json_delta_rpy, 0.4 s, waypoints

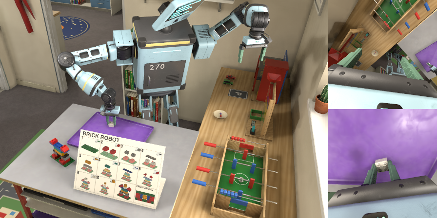R 231 -371 24, -1 0 -100, -34 -94 0, 30. L 473 354 512, 0 0 -100, 0 -100 0, 110. Base. Camera 1686 -427 1175, -78 21 -59, 24 97 3

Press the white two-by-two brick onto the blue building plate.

{"right": {"position": {"x": 3.8, "y": -3.6, "z": 28.2}, "rotation": {"roll": 0.0, "pitch": 0.0, "yaw": -3.7}, "grip": 0.00}, "base": {"forward": -0.1, "left": -0.1, "turn_left": 0.0}}
